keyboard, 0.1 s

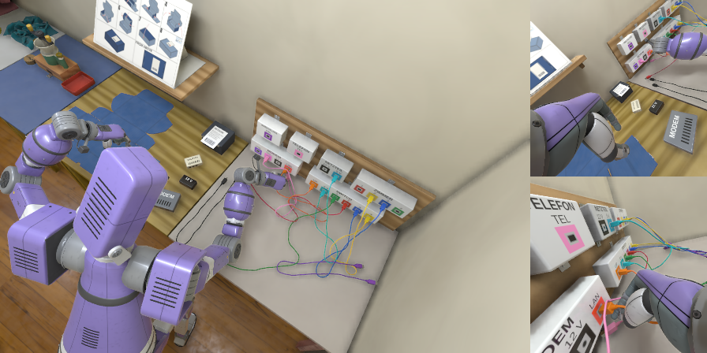R 203 1166 699, 43 62 66, 84 0 -54, 0, tips 9 50 120, 19 40 121, 6 45 62, -10 43 56. L -439 987 665, 1 100 0, -77 1 -63, 15, tips 15 -25 124, 15 -68 125, 6 -43 75, -10 -40 67. Base. Camera 1251, 9 86 50, 99 -10 0

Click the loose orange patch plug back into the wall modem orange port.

-
